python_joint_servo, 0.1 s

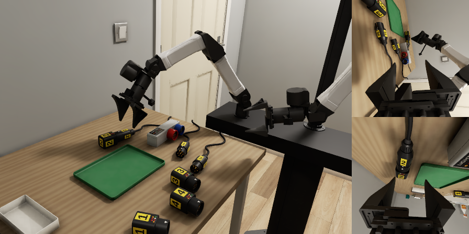R joints -37 37 80 26 72 -32, 507 -602 892, 64 -9 -77, 2 99 -10, 75. L joints 65 25 126 -49 90 -101, 333 -171 968, 42 -88 -21, -8 -27 96, 75. Camera 1228 149 1385, -74 -53 -41, -59 80 4
right.servo_j([-0.652, 0.653, 1.395, 0.461, 1.253, -0.559])
right.gripper.move(0.075)
left.servo_j([1.128, 0.442, 2.203, -0.862, 1.576, -1.755])
left.gripper.move(0.075)

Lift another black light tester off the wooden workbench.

right.servo_j([-0.530, 0.678, 1.277, 0.604, 1.309, -0.664])
left.servo_j([1.087, 0.395, 2.279, -0.891, 1.540, -1.765])
